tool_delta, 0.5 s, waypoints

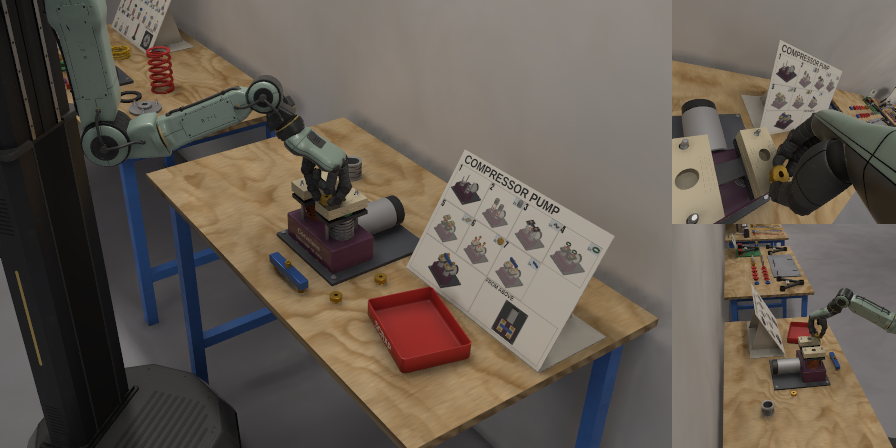R -28 912 1550, 0 100 0, 95 0 -31, 18, tips 19 37 148, 32 75 150, 7 73 149, -13 50 69. Base. Camera 1103, 0 54 84, 100 1 0

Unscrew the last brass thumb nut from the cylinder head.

R500500500500500431485t502517495i498490497m500495498r500502498 B500500500
